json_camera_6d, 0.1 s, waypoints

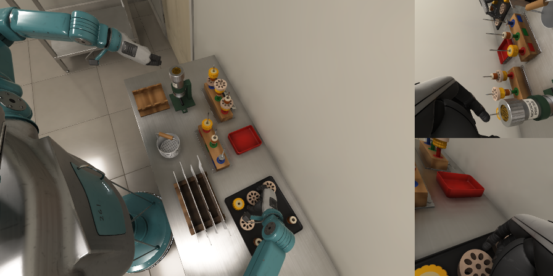R 183 232 787, -31 23 92, 53 -76 37, 45, tips 15 6 124, 15 87 126, 6 44 74. L -190 -279 721, 28 -22 93, -88 -44 17, 14, tips 15 -26 125, 16 -67 126, 6 -44 74. Base. Camera 822, 5 -41 -91
{"right": {"position": [0.183, 0.232, 0.787], "rotation": [-0.789, -0.604, -0.108, 0.532, -0.761, 0.370], "gripper": 0.045, "thumb": [0.015, 0.006, 0.124], "index": [0.015, 0.087, 0.126], "middle": [0.006, 0.044, 0.074]}, "left": {"position": [-0.190, -0.279, 0.721], "rotation": [-0.371, 0.872, 0.319, -0.884, -0.437, 0.166], "gripper": 0.014, "thumb": [0.015, -0.026, 0.125], "index": [0.016, -0.067, 0.126], "middle": [0.006, -0.044, 0.074]}, "base": [0.000, 0.000, 0.000]}

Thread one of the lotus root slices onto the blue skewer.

{"right": {"position": [0.183, 0.232, 0.788], "rotation": [-0.786, -0.609, -0.106, 0.538, -0.758, 0.369], "gripper": 0.040, "thumb": [0.015, 0.011, 0.124], "index": [0.015, 0.082, 0.126], "middle": [0.006, 0.044, 0.074]}, "left": {"position": [-0.189, -0.279, 0.720], "rotation": [-0.378, 0.867, 0.324, -0.884, -0.443, 0.152], "gripper": 0.014, "thumb": [0.015, -0.026, 0.125], "index": [0.016, -0.067, 0.126], "middle": [0.006, -0.044, 0.074]}, "base": [0.000, 0.000, 0.000]}
